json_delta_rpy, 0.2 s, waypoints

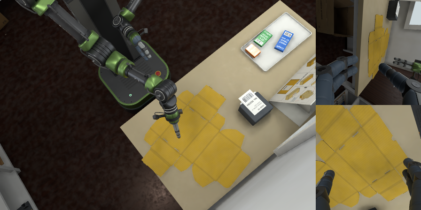R 715 -75 982, 0 0 -100, -91 41 0, 126, tips 0 -75 146, 12 74 147, -12 74 147. L 349 42 952, 87 0 -50, 50 1 87, 39, tips 0 29 145, 12 -28 147, -12 -28 147. Base. Camera 1072 -209 2334, -33 8 -94, 61 78 -14

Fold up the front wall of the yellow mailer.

{"right": {"position": {"x": 0.1, "y": 0.6, "z": -23.9}}, "left": {"position": {"x": 0.0, "y": 0.5, "z": -24.5}, "thumb": {"thumb_x": 0.0, "thumb_y": 0.3, "thumb_z": 0.1}, "index": {"index_x": 0.0, "index_y": 0.2, "index_z": 0.3}, "middle": {"middle_x": 0.0, "middle_y": 0.2, "middle_z": 0.3}}, "base": {"forward": -0.1, "left": -0.1, "turn_left": 0.0}}
